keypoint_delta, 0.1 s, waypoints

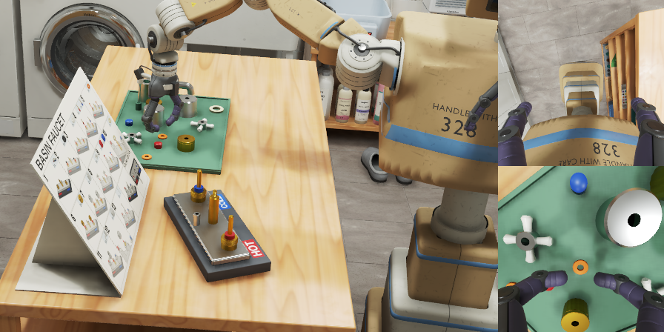R -142 916 1814, 0 100 0, 58 0 81, 30, tips 0 -24 130, 0 23 130. L 517 623 1326, 0 100 0, -99 0 13, 126, tips 0 75 146, 0 -74 147. Base. Camera 1810, 4 48 87, 100 -8 0

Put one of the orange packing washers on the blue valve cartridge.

R500519499503499505498499497t500500500i500500500 L500500500500500499500501499 B501500500
